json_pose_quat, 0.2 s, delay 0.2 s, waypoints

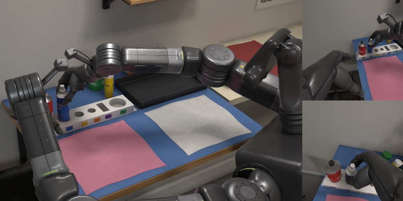R 753 104 104, 21 42 -88, 89 -45 0, 28, tips 16 24 125, 24 67 125, 6 68 125, -10 43 56, -22 42 51. L 602 295 191, -6 -45 -89, -99 12 1, 96, tips 15 12 123, 21 -106 124, 4 -106 125, -13 -107 122, -28 -104 102. Base. Camera -199 911 880, 52 -67 -53, -77 -64 5
{"right": {"position": [0.753, 0.104, 0.104], "rotation": [0.129, -0.827, -0.506, -0.208], "gripper": 0.028, "thumb": [0.016, 0.024, 0.125], "index": [0.024, 0.067, 0.125], "middle": [0.006, 0.068, 0.125], "ring": [-0.010, 0.043, 0.056], "little": [-0.022, 0.042, 0.051]}, "left": {"position": [0.602, 0.295, 0.191], "rotation": [0.176, 0.646, -0.727, 0.152], "gripper": 0.096, "thumb": [0.015, 0.012, 0.123], "index": [0.021, -0.106, 0.124], "middle": [0.004, -0.106, 0.125], "ring": [-0.013, -0.107, 0.122], "little": [-0.028, -0.104, 0.102]}, "base": [0.000, 0.000, 0.000]}

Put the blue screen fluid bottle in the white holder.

{"right": {"position": [0.753, 0.104, 0.080], "gripper": 0.014, "thumb": [0.018, 0.042, 0.120], "index": [0.023, 0.058, 0.124], "middle": [0.006, 0.059, 0.122], "ring": [-0.010, 0.044, 0.056], "little": [-0.021, 0.041, 0.052]}, "left": {"position": [0.601, 0.294, 0.191], "rotation": [0.175, 0.646, -0.727, 0.152]}}
